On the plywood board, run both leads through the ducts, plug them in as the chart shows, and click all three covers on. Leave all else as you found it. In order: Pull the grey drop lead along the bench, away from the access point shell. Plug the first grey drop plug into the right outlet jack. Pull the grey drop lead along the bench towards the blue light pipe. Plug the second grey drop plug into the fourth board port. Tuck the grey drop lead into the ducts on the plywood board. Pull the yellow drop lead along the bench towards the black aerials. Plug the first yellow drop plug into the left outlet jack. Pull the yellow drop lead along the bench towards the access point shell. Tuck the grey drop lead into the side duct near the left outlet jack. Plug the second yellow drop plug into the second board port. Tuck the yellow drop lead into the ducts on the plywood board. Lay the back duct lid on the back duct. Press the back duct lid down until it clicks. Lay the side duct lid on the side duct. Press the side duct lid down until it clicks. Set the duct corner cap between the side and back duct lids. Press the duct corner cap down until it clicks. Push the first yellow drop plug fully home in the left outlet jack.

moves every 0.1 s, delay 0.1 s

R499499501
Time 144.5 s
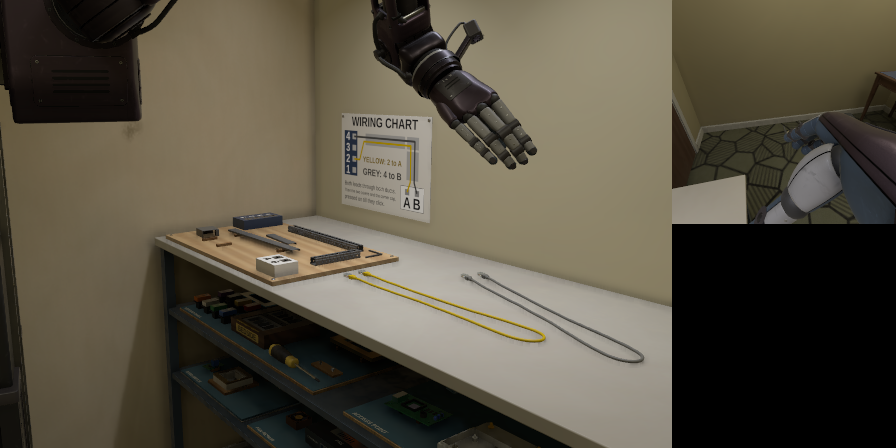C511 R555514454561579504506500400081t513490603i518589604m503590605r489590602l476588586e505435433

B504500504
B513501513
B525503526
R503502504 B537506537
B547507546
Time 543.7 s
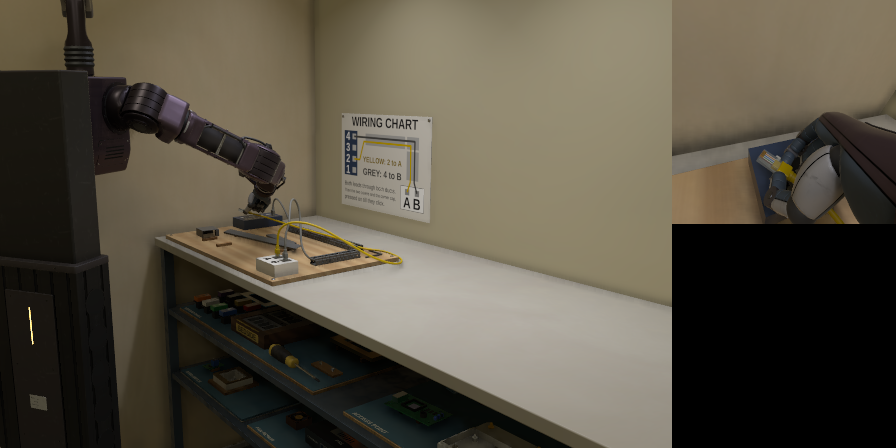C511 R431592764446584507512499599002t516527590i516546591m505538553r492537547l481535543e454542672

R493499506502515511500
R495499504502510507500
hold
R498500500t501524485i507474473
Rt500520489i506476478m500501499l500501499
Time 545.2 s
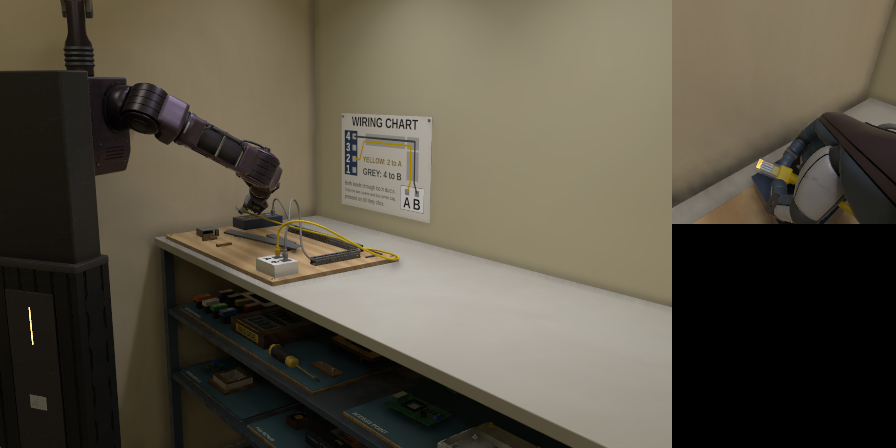C511 R428591768437574521532500595004t512524592i516543590m505538552r491537547l481536542e452545672

R492499510t504518490i504485490
R493499509i503486490
R495499505t503520488i504484488
R497499502t504523486i505482486
R498499500500500500500t504526483i505480483
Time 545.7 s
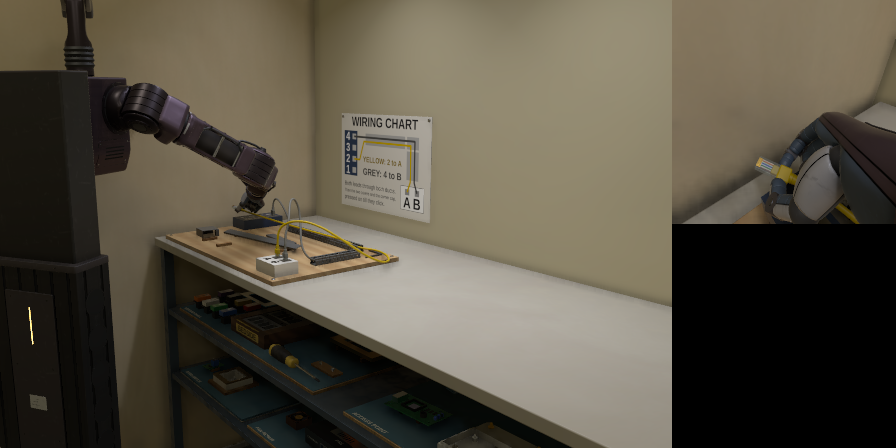C511 R425591773437574521532500595004t513524592i516543590m505538552r491537547l482535543e449545677

Rt505527481i505479481
Rt505522486i505482486r500500499l500501499
Rt505517490i503485490m500500499
Rt505515492i503487492
R499500499t504515491m500499500
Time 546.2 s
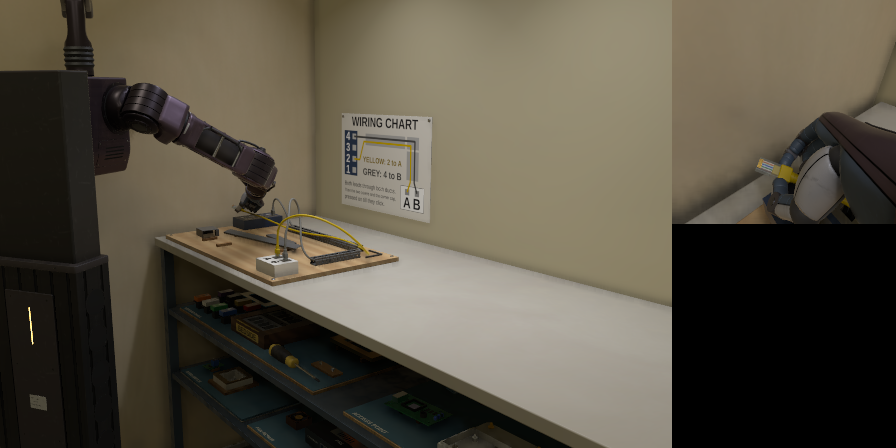C511 R425591774437574521532500595004t512525592i516544591m505538552r491537547l481536542e449545677

Rm500500501
hold
R499499499
hold
hold
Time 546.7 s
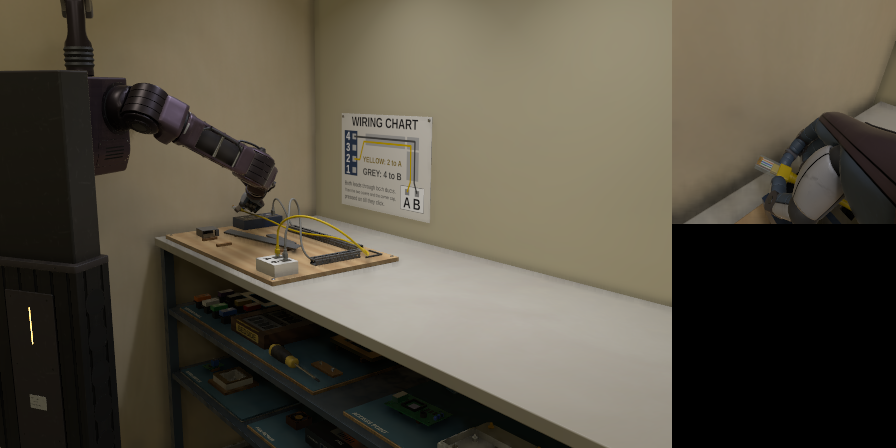C511 R425591774437574521532500595004t514525591i516545591m505538552r491537546l481536542e449545677

hold
hold
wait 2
R499499499500499499500
R500500499499493496500
R501500499499487493500
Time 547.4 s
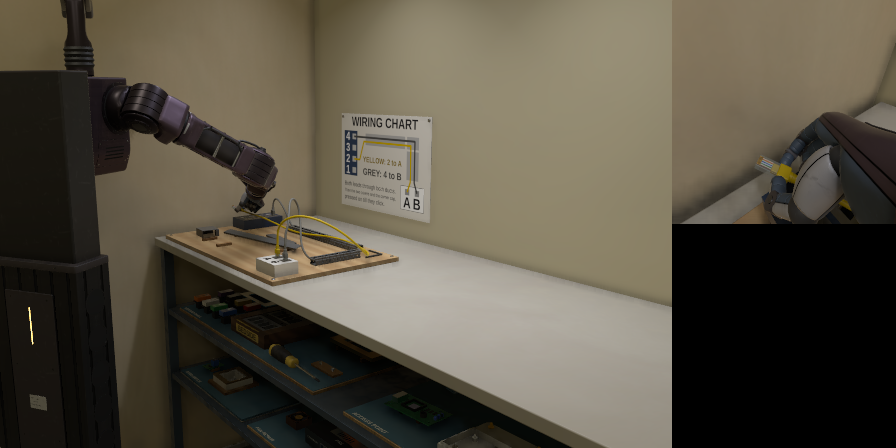C511 R425591773437575521531500595004t514525591i516545592m505538552r491537546l481536542e449545677

R500500498499484492500
R500500498498483491500
R500499498499484490500
R499498498501484489500
R499498497501485489500
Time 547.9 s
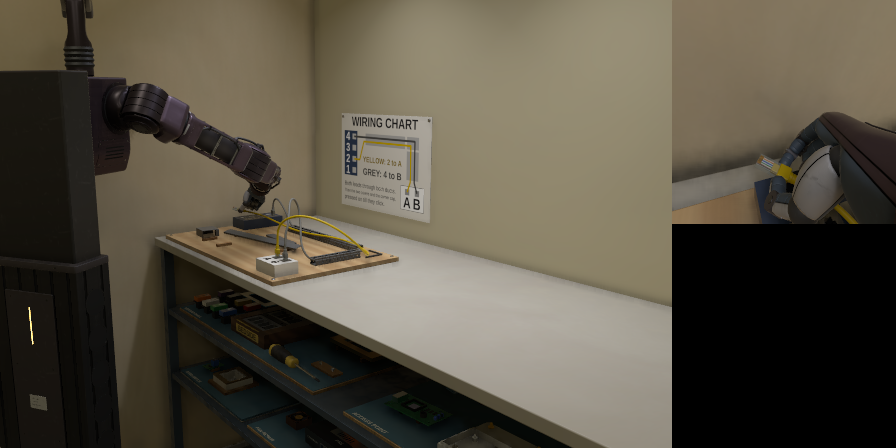C511 R426592772447585502502499600004t514525591i516545592m505538552r491537546l481536542e446543682

R500498498501485489500
R499498498502485488500
R499498498502485488500
R499498497502485488500
R499499497502486488500
